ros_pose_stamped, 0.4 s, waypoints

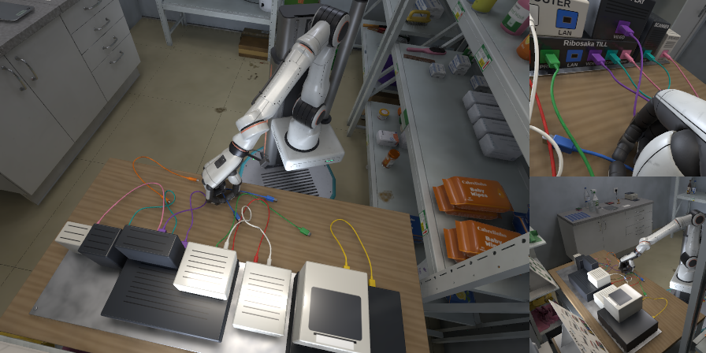R 395 -419 -4, 21 4 -98, 20 -98 0, 0, tips 25 55 154, 27 74 156, 10 61 96, -14 58 85, -30 57 77. Base. Camera 854 -434 810, -54 18 -82, 24 97 5
pose: {position: {x: 0.3946, y: -0.4192, z: -0.0038}, orientation: {x: -0.989, y: -0.102, z: -0.108, w: 0.010}}
gripper: {position: 0.0000}
thumb: {thumb_x: 0.0247, thumb_y: 0.0550, thumb_z: 0.1535}
index: {index_x: 0.0267, index_y: 0.0737, index_z: 0.1560}
middle: {middle_x: 0.0095, middle_y: 0.0614, middle_z: 0.0959}
ring: {ring_x: -0.0139, ring_y: 0.0576, ring_z: 0.0854}
little: {little_x: -0.0300, little_y: 0.0572, little_z: 0.0770}
base: {forward: 0.0000, left: 0.0000, turn_left: 0.000}

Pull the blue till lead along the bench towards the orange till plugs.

pose: {position: {x: 0.3938, y: -0.4197, z: 0.0058}, orientation: {x: -0.986, y: -0.132, z: -0.105, w: 0.017}}
thumb: {thumb_x: 0.0247, thumb_y: 0.0604, thumb_z: 0.1517}
index: {index_x: 0.0276, index_y: 0.0678, index_z: 0.1527}
middle: {middle_x: 0.0096, middle_y: 0.0625, middle_z: 0.0903}
ring: {ring_x: -0.0148, ring_y: 0.0590, ring_z: 0.0798}
little: {little_x: -0.0304, little_y: 0.0587, little_z: 0.0729}
base: {forward: 0.0000, left: -0.0002, turn_left: 0.000}
